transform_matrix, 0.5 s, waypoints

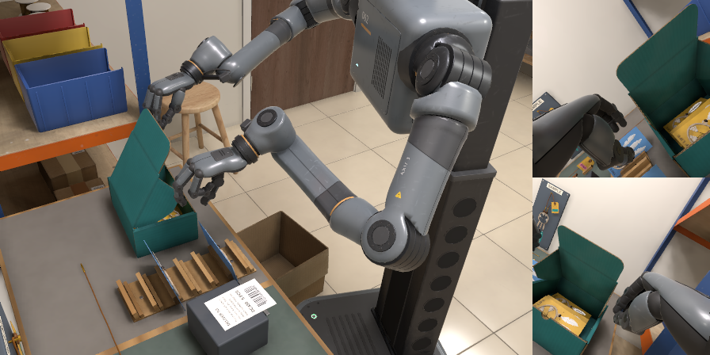R 575 -194 982, 33 31 -89, 86 30 42, 0, tips 16 41 123, 24 53 124, 6 50 124, -13 51 121. L 520 86 963, 38 10 -92, -89 -21 -39, 36, tips 17 -20 124, 26 -73 125, 6 -73 124, -13 -40 66. Base. Camera 567 981 1677, -18 -78 -60, -98 20 3
right matrix: -0.398 0.857 0.328 0.575 0.902 0.301 0.309 -0.194 0.166 0.418 -0.893 0.982; gripper: 0.000; thumb: 0.016 0.041 0.123; index: 0.024 0.053 0.124; middle: 0.006 0.050 0.124; ring: -0.013 0.051 0.121
left matrix: 0.235 -0.894 0.381 0.520 -0.972 -0.213 0.100 0.086 -0.008 -0.394 -0.919 0.963; gripper: 0.036; thumb: 0.017 -0.020 0.124; index: 0.026 -0.073 0.125; middle: 0.006 -0.073 0.124; ring: -0.013 -0.040 0.066
base: 0.000 0.000 0.000

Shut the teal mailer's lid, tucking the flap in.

right matrix: -0.384 0.872 0.304 0.581 0.923 0.359 0.138 -0.178 0.011 0.333 -0.943 1.069; thumb: 0.017 0.046 0.123; index: 0.024 0.052 0.124
left matrix: -0.194 -0.929 0.315 0.564 -0.981 0.190 -0.041 0.106 -0.022 -0.317 -0.948 0.958
